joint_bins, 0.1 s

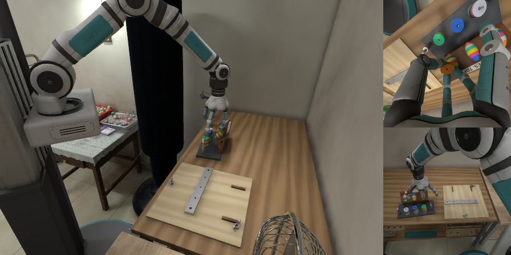R joints 5 44 89 0 47 34, 657 -50 156, 0 -1 -100, 78 -62 1, 24, tips 0 -19 145, 92 -30 144, 12 17 145, -12 16 145, -89 -29 145. Torso joints 744. Camera 169 -811 612, 38 80 -46, 90 -43 1

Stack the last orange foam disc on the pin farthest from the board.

120 133 121 128 130 136 15 128 128 128 129 127 128 128 128 128 128 128 128 127 127 128 128
